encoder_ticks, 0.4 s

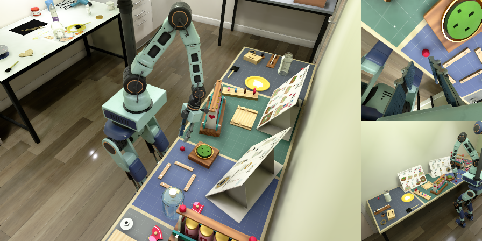R joints -38 31 -14 141 -6 22 150, 265 58 94, -13 -24 -96, 88 -47 0, 38. Torso joints 383. Base. Camera 702 -795 1141, -34 63 -70, 88 48 1
1616,2397,1890,3649,1974,2304,3750,38,383,0,0,2048

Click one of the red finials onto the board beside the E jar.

1636,2438,1882,3653,1976,2270,3754,38,384,0,0,2048
